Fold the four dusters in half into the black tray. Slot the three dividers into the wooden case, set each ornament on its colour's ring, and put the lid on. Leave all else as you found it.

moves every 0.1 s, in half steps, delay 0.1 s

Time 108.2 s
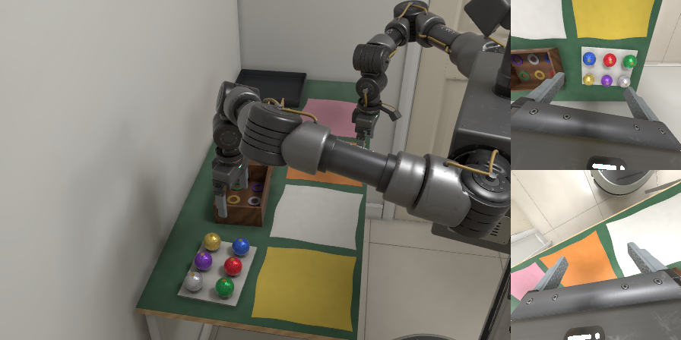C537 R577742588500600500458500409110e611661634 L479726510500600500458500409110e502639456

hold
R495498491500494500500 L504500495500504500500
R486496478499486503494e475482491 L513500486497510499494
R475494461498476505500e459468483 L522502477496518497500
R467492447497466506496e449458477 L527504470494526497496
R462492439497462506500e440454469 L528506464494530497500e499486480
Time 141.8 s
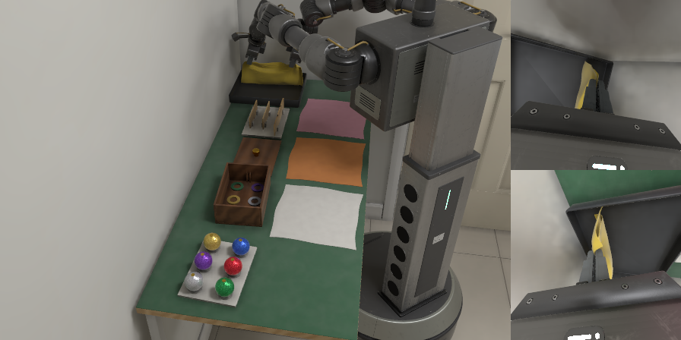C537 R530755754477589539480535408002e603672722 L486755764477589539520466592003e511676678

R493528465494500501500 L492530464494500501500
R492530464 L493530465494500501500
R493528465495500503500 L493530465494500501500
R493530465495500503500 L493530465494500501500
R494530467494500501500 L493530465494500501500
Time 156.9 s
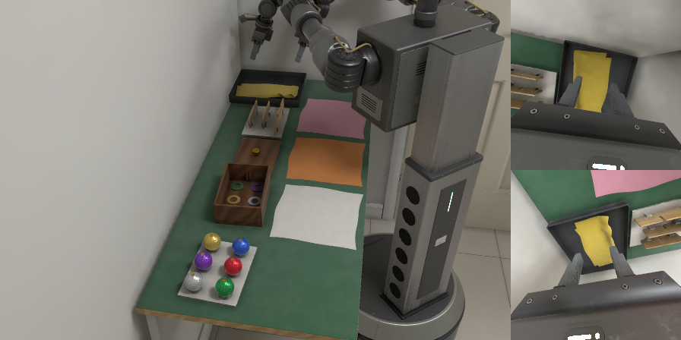C537 R538739737470595507478500403050e620663724 L494740747471595507522500598050e535670678

B446499505
B440499504
B436499502
B436499501
B438499501
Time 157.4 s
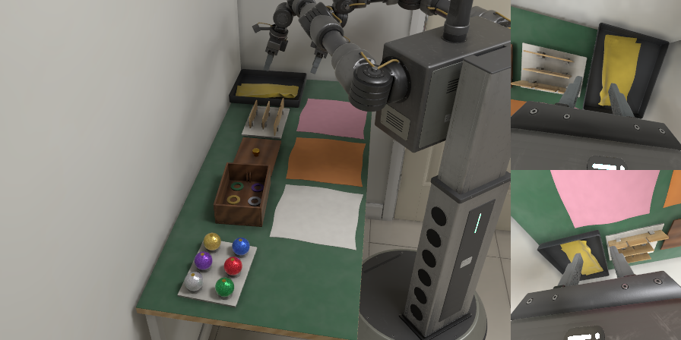C537 R550738710470595507478501402050e632663701 L506739720471595507521499598050e547670655

B441499500
B448499499
B455500498
B466500498
B478500499
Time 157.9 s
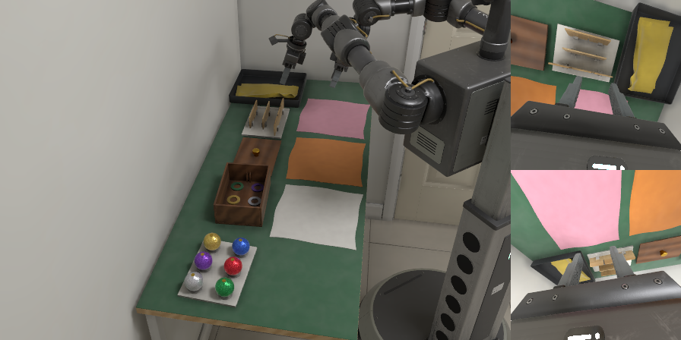C537 R565738683470595507479501402050e646663675 L520738693470595507521499598050e561670629

R498504505 B491500501
hold
hold
hold
hold
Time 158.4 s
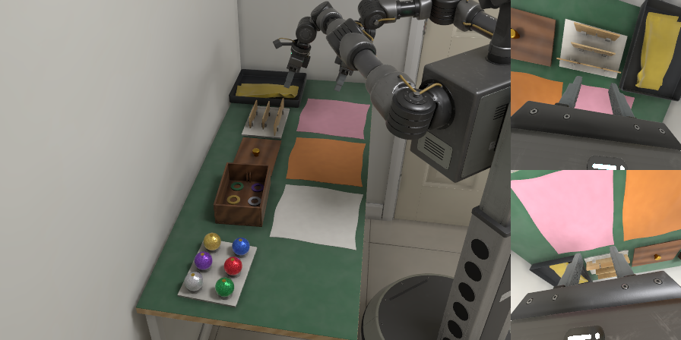C537 R567739679470595507479500402050e648663670 L522739689471595507521499598050e564670624

hold
hold
hold
hold
B508500500
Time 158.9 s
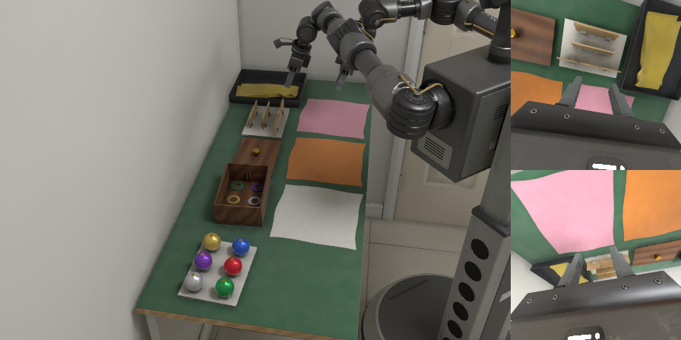C537 R567739679470595507479500402050e648663670 L523739689471595507521499598050e564670624

B522500500
B534500500
B537500499
B531500499
B517500499
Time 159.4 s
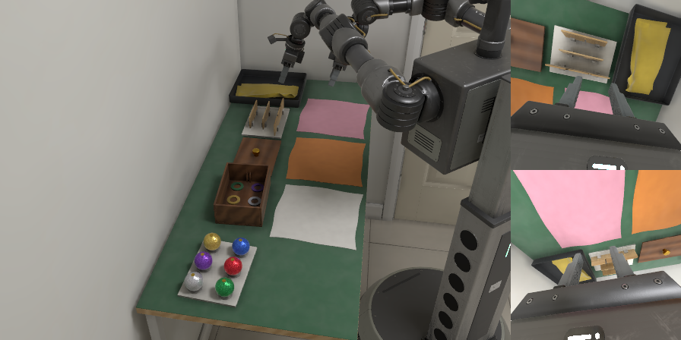C537 R560739692470595507479500402050e641663683 L516740702471595507521500598050e556670637

hold
hold
hold
hold
L503502485
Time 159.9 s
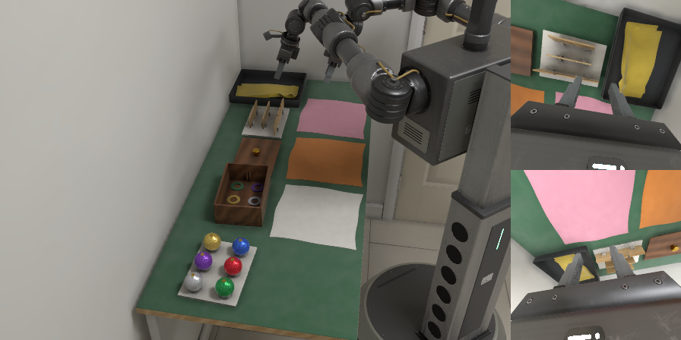C537 R559738694470595507479500402050e642662685 L515738705471595507522500598050e555668638

hold
L491520514
hold
hold
hold
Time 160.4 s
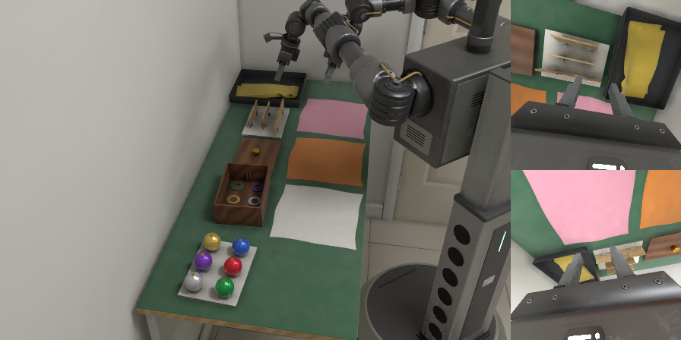C537 R559740695470595506479500402050e640663684 L515740704471595506521500598050e556670638

R513510495500500500510 L514510497501500502510
R526528497 L524530498498502501500
R542542493498502501500 L541542496
R551544489500504500500 L554542494498504501500
R558546485500504500500 L561542490501504502500
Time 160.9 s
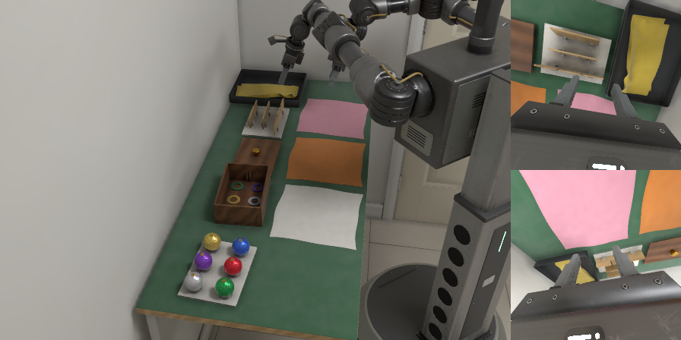C537 R564743693470595507478500402060e645666688 L519743703470595507522500598060e554669638

R558546485500504500500 L561546490
R557550488500504500500 L557548492502504499500
R554552487500504500500 L556552495
R552552488500504500500 L555550493499504498500
R551552486500504500500e536528517 L555552493500504500500
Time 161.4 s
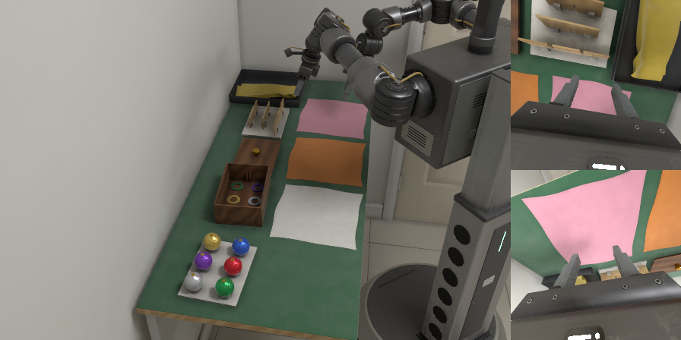C537 R578755689470595508475500403060e656674695 L534755701470595508525500597060e551671637

R548554488 L551554493500504500500
R542560489500502500500 L542562493500504500500
R526568493 L525568496
R511570499 L509570500
R498558501 L500558500
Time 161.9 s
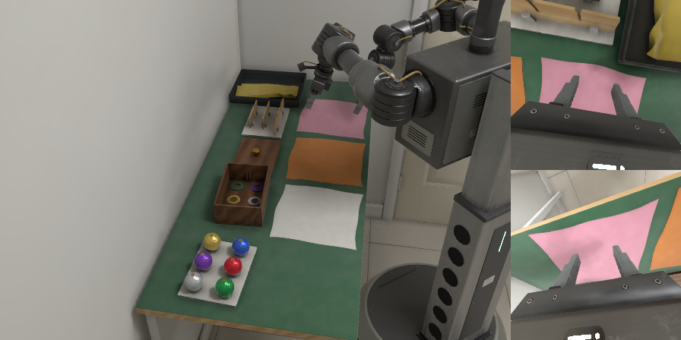C537 R588769686470595509472501404060e664683698 L545769699470595509528500596060e554680638

R496542500 L496540500
R497520499500500500500 L496520500
hold
hold
hold
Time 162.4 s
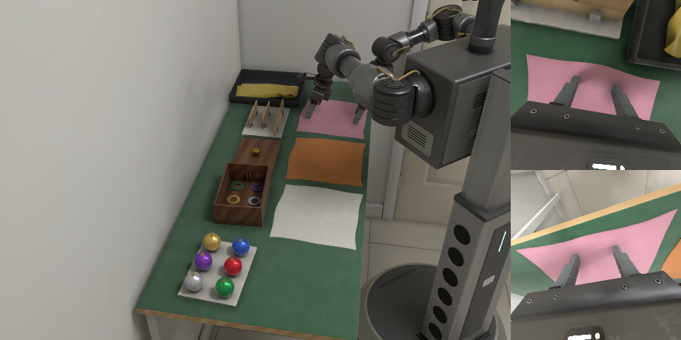C537 R588779687470595509472500404060e663690697 L545778699470595509528500596060e557687639

hold
hold
L500498500
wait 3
R498500501 L500502500
R498504501 L498504501
R497506499 L498506501
R499506498 L498506501
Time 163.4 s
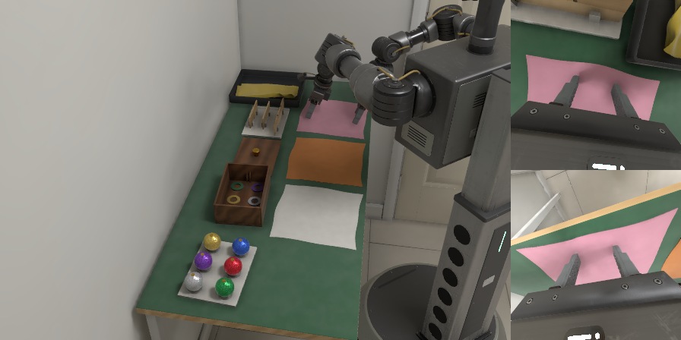C537 R588779687470595509472500404060e663690697 L544779699470595509528500596060e557687639

R498504501 L498506501
R498506501 L497506499
R498506501 L497506499
R498506501 L498508501
L498508501
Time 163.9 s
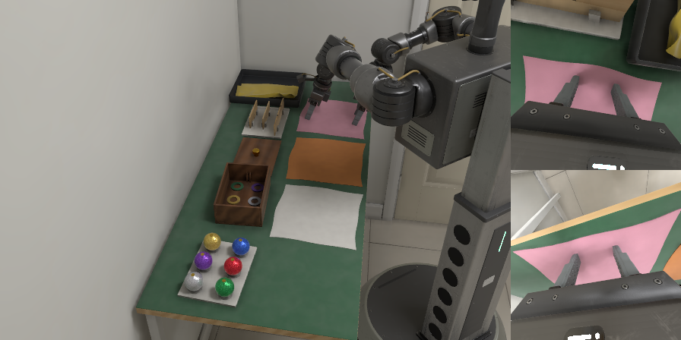C537 R587780687470595509472500404060e663691697 L544780700470595509528500596060e557688639

R498506501
hold
R498508501
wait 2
R498508501500500500490 L498510501499500498492
R498506501500500500490
R498506501500500500490 L498508501500500500500
R498508501499502498503
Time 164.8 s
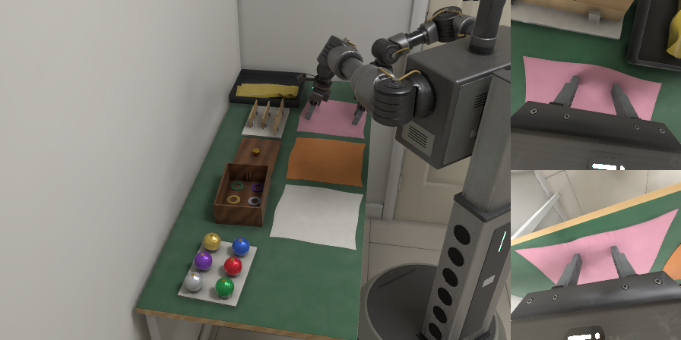C537 R587780687470595509473500404051e663691697 L544780700470595509528500596056e558689639

R498508501499502498496 L498508501500500500493
hold
hold
R501506502
R501508502500500500492 L498510501500500500494
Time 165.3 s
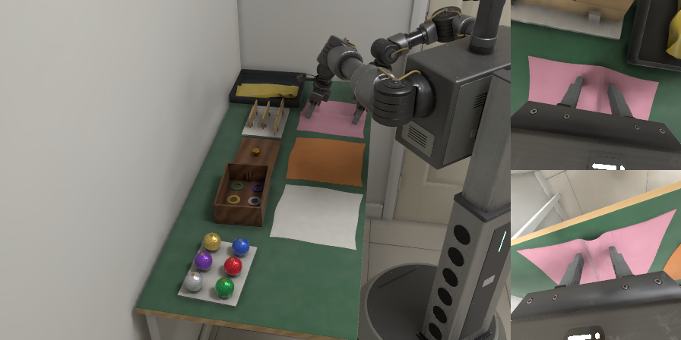C537 R587780687470595509472500404048e662691697 L544780700470595509528500596047e558689639

hold
L500508500
hold
R501508502500500500494 L498508501499500498493
hold
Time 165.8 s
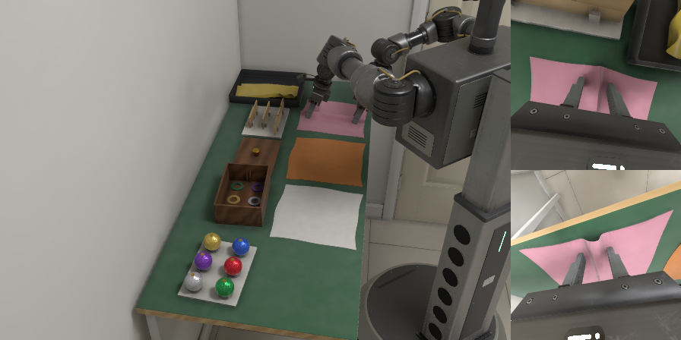C537 R587780687470595509472500404036e662691697 L544780700470595509528500596036e558689639

hold
hold
R501508502499500498493 L498510501500500500493
hold
L500508500
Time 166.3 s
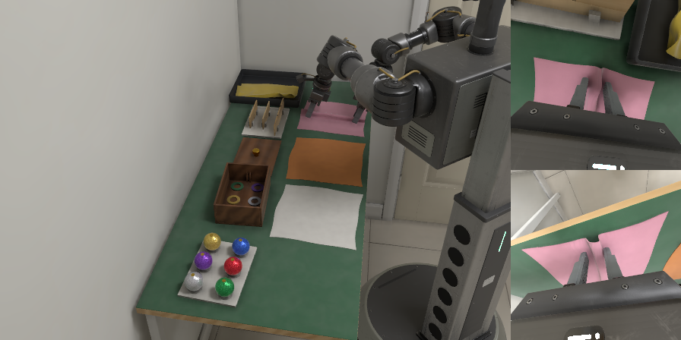C537 R587780687470595509472500404029e663692697 L544780700470595509528500596029e558689639

hold
R500508500499500498493 L498508501500500500493
hold
hold
hold
R500508500500500500494 L498510501499500498494
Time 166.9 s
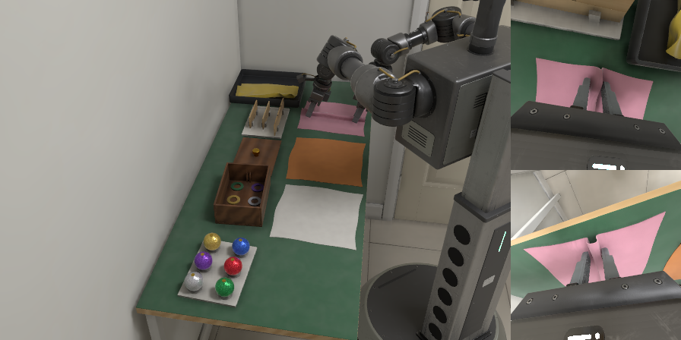C537 R587780687470595509472500404023e662691697 L544780700470595509528500596023e558689639

hold
L500508500
hold
R501510502499500498493 L498508501500500500493
R501508502
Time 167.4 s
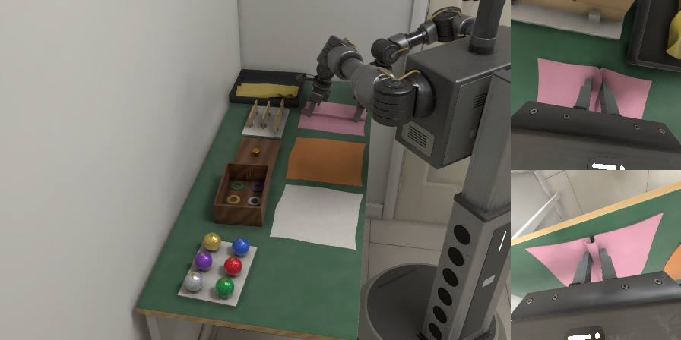C537 R587780687470595509472500404013e662691697 L544780700470595509528500596013e558689639

hold
hold
R501508502500500500493 L497510499500500500494
R501508502500500500493
L500508500
hold
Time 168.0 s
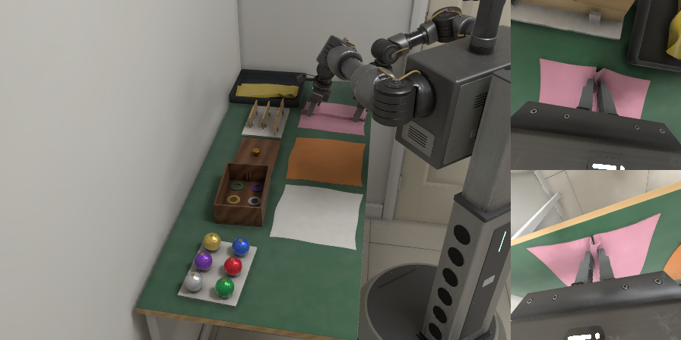C537 R587780687470595509472500404012e662692697 L544780700470595509528500596011e558689639

R501510502499500498494 L498508501500500500495
hold
L498510501
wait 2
R501508502 L498508501499502498500
R501506502497500499500 L498506501
R501504502 L498506501496502497500
R500502500 L498504501
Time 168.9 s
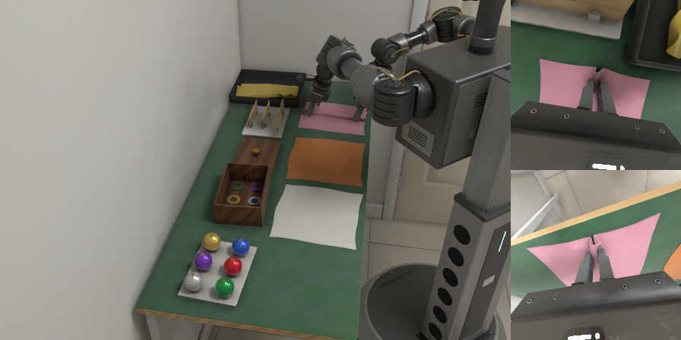C537 R587780687470595508472500404012e662692697 L544780700470595509529500596011e558689639

L500502500
R500500500 L499500498
R500500500
L498498501
hold
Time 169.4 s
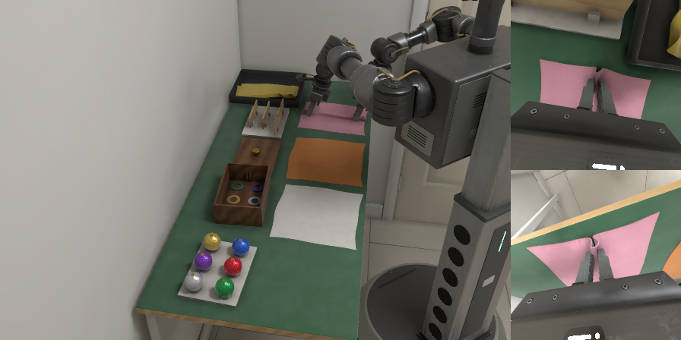C537 R587780687470595508472499404011e662691697 L544780700471595508529501596011e558689639

hold
R500500500
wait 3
R500494500 L499494498503500501500
R500488500502500499500 L499488498504500503500
R500482500 L500480500
